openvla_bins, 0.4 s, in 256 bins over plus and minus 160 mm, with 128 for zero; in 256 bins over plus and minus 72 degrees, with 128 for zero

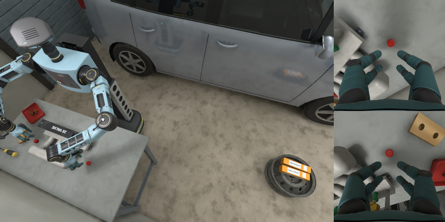R -964 169 1146, 7 46 89, -67 -63 38, 31, tips 18 -24 131, 19 24 131, -19 24 131, -19 -24 131. L -560 317 1034, 6 46 89, 42 80 -44, 32, tips 19 24 131, 19 -24 131, -19 -24 131, -19 25 131. Base. Camera 1950, -6 -47 -88

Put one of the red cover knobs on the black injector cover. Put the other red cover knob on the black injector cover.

129 138 147 127 125 123 72 128 128 128 128 128 128 128 128 128 128 128 128 131 139 148 128 126 124 73 128 128 128 128 128 128 128 128 128 128 128 128 128 128 128
